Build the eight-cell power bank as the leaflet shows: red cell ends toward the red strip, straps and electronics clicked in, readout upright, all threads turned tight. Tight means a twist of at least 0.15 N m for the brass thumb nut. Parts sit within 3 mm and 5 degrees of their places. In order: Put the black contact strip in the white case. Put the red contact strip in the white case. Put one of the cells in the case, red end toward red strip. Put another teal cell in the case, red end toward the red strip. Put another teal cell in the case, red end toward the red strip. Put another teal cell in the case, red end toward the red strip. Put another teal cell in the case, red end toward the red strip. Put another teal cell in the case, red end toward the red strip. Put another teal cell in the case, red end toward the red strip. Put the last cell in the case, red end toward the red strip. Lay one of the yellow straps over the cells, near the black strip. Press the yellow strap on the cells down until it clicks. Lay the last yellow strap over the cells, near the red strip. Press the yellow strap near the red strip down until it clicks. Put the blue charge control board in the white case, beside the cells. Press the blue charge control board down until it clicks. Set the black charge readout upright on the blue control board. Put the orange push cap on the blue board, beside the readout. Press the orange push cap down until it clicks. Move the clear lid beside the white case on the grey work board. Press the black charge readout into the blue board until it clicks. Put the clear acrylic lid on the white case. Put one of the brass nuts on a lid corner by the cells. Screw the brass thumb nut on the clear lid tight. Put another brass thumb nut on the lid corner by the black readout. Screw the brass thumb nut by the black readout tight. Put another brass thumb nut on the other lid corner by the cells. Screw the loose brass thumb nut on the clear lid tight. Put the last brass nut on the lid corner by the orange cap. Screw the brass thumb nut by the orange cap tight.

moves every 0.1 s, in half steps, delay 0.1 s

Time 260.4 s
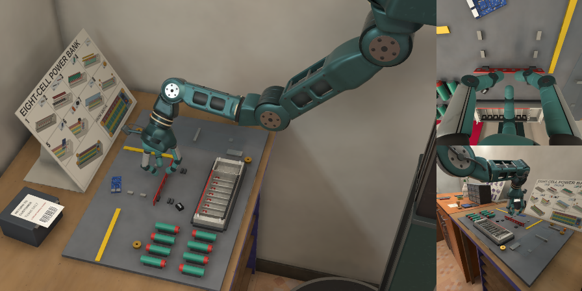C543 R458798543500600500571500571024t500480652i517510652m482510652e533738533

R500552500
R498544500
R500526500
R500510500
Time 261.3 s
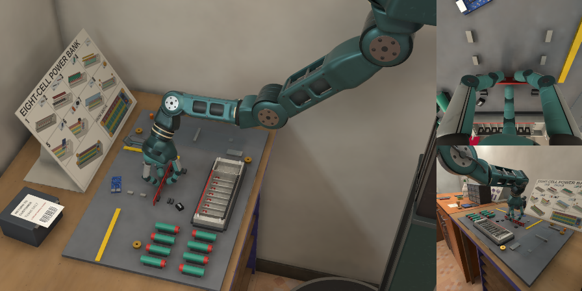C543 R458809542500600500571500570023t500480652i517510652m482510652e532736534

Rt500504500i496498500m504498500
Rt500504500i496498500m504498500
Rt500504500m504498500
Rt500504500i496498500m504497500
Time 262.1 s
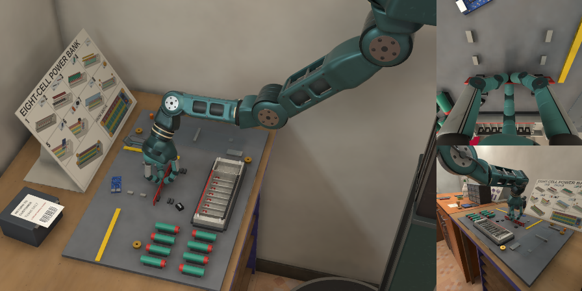C543 R458809542500600500571500570006t500489652i510506653m490506653e532736534

hold
Rt500504498i496498497m506496497
Rt500509496i491495493m513493493
Rt500513494i486492489m518489489
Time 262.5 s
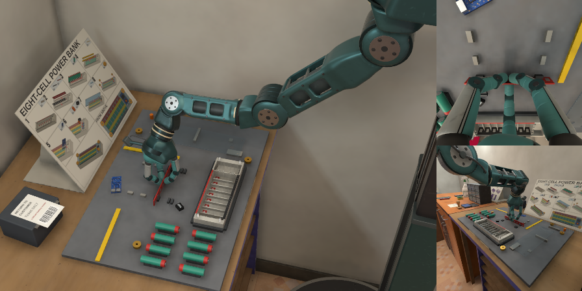C543 R458809542500600500571500570005t500488652i507504653m489507653e532736534

Rt500512494i485491489m518489489
R500498500t500510495
R500488500
R500472498
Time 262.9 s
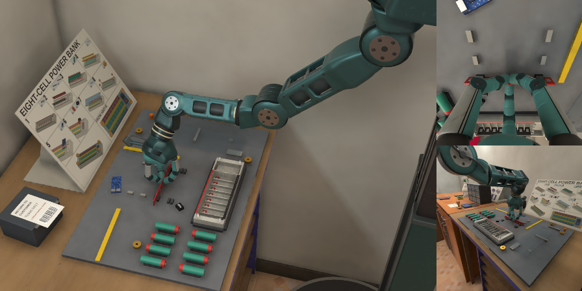C543 R458809542500600500571500570000t500493651i506504651m491505652e532736534

R507450495
R524436490
R557450477
R590476462
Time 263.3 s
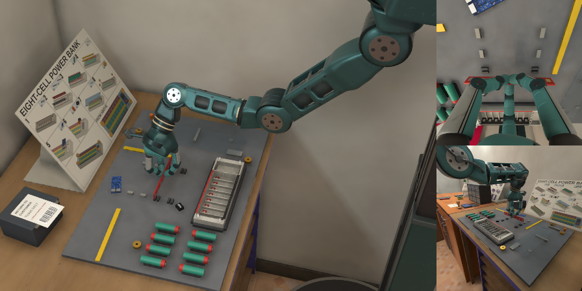C543 R460799541500600500571500570000t500493651i506503651m491505652e535740532

R605494453
R605500455
R588502462
R564504472
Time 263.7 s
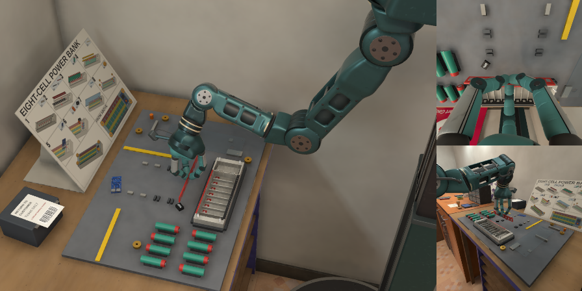C543 R480796533499600500572500570000t500493651i506503651m491505652e554752525

R533510485
R511518496
R500516500
R500510500
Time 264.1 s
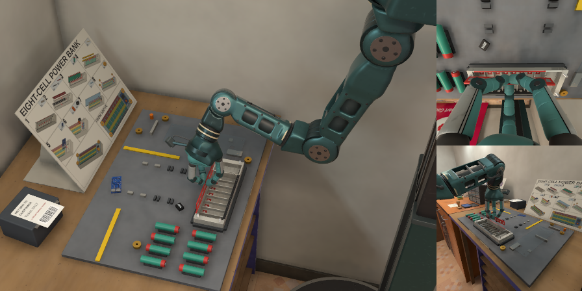C543 R488798529500600500571500570000t500493651i506503651m491505652e562755522

R500504500
R500502500
hold
hold
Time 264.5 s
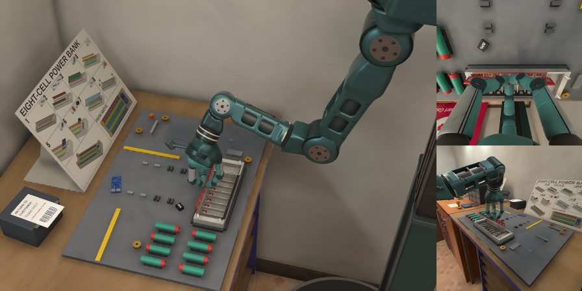C543 R488799529500600500571500570000t500493651i506503651m491505652e563755522

R510498502496502511500
R520500503492502521500
R518510503495502517500
R506520501
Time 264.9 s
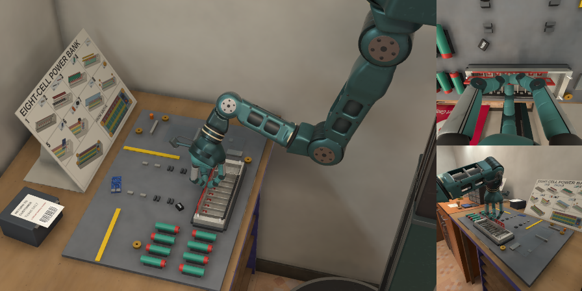C543 R490799530493600497572507569000t500493651i506503651m491505652e568756521

R494526501500500502500
R492524501
R494514501
hold
